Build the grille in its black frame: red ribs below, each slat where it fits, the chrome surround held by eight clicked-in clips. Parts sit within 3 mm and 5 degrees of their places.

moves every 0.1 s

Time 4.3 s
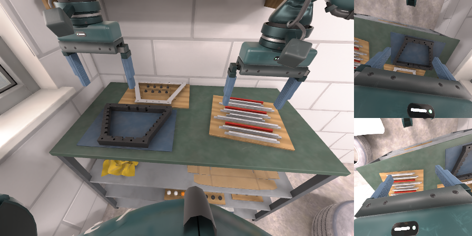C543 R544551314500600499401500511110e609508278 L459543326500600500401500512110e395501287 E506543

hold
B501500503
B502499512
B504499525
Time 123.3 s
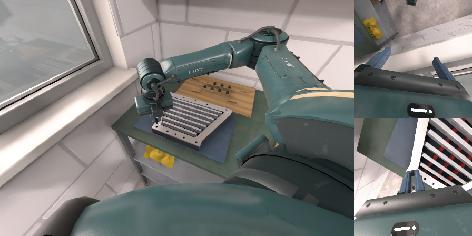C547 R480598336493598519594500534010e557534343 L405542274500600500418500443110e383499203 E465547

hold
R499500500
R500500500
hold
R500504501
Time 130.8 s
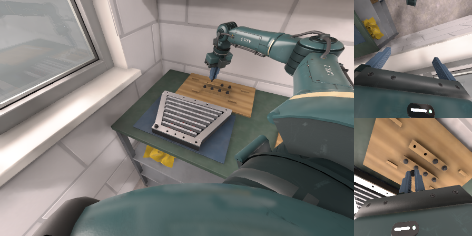C547 R546594408496599513594499534010e584536333 L405542274500600500418500443110e383500203 E465547

R468501455
R467501455e512498491
R467501455e507495494
R467501455500500500500e503497498
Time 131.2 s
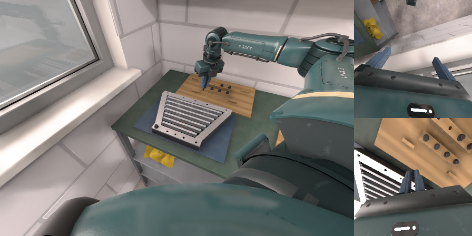C547 R530595386496599513594500534010e589535330 L405542274500600500418500443110e383500203 E465547

R467501455
R467501455
R468501455
R468501455
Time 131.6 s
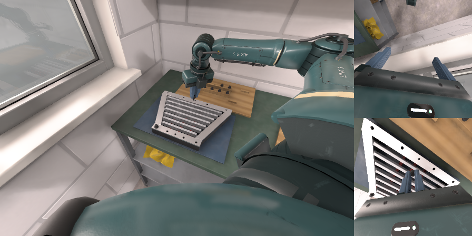C547 R517595367496599514594499534010e588535331 L405542274500600500418500443110e383500203 E465547

R467501456
R467500455
R468500455e476495513
R468501456
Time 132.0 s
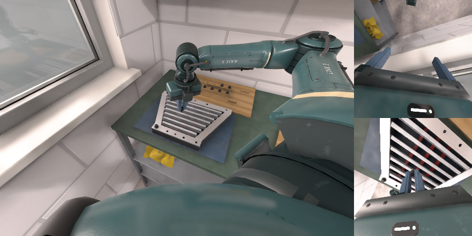C547 R503595347496599513594499534010e580534335 L405542274500600500418500443110e383500203 E465547

R468502457
R473509463
R480515472
R489512484
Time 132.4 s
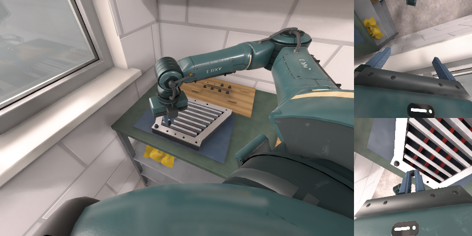C547 R492598332496599513594499534010e567534341 L405542274500600500418500443110e383500203 E465547

R496505495500500501500
hold
hold
hold
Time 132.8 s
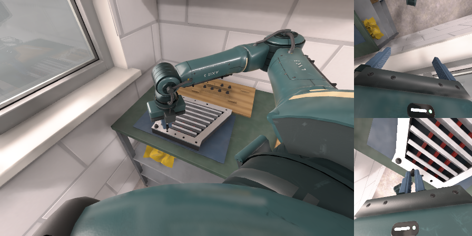C547 R491599330495599513594500534010e566535341 L405542274500600500418500443110e383500203 E465547

hold
R500503500
R500507500
R500509500
R500509500
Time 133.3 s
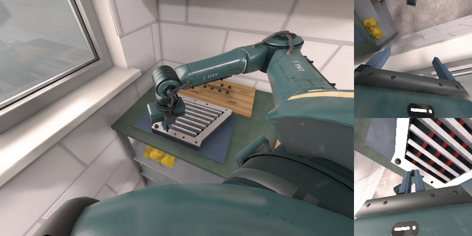C547 R491601330495599513594500534010e566536341 L405542274500600500418500443110e383500203 E465547

R500510500
R500511500
R500512500e499500501
R500512500e498500501
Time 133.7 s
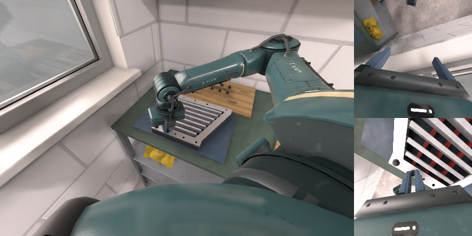C547 R491605330495599513594500534010e565537341 L405542274500600500418500443110e383500203 E465547

R500510500e498503500
R500509500
R500504500
R500499500
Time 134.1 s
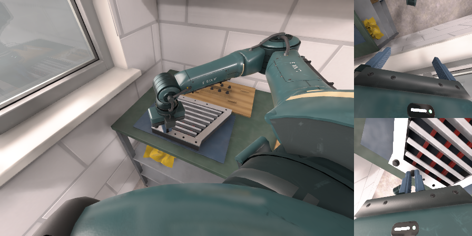C547 R491605331495599514594500534010e565537342 L405542274500600500418500443110e383500203 E465547

R500498500
hold
hold
hold
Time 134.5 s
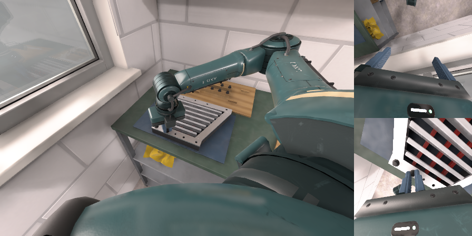C547 R491605331495599513594500534010e565537341 L405542274500600500418500443110e383499203 E465547

R500498500500500500510
hold
hold
hold
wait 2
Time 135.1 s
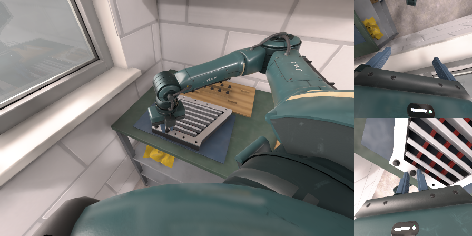C547 R491605331495599513594500534020e565537341 L405542274500600500418500443110e383499203 E465547

R504487503
R509475509
R520480521499500499500
R531494533498500499500
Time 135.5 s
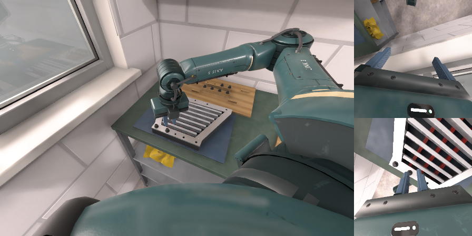C547 R494598333495599513594500534020e571534339 L405542274500600500418500443110e383500203 E465547

R536501539497500499500
R537501539
R536501538498500499500
R536501537498500499500
